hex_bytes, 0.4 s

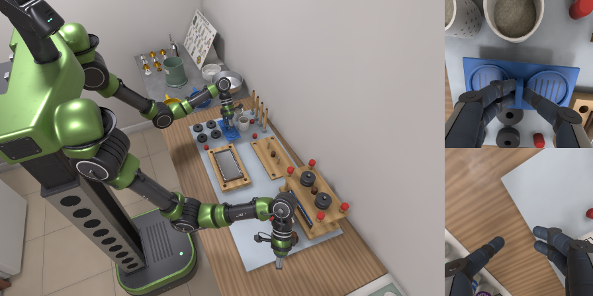R 157 953 317, 1 100 0, 9 -1 100, 40, tips 0 -29 145, 12 28 146, -12 29 147. L -3 1014 1033, 0 100 1, 33 1 -94, 5, tips 0 11 145, 12 -11 146, -12 -11 146. Base. Camera 1085, -3 76 65, 100 4 0

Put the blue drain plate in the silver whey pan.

8007FC801800800800AF6800800800800800800800800800653C5466D80C80480AFEC800800800800800800800800800800800800
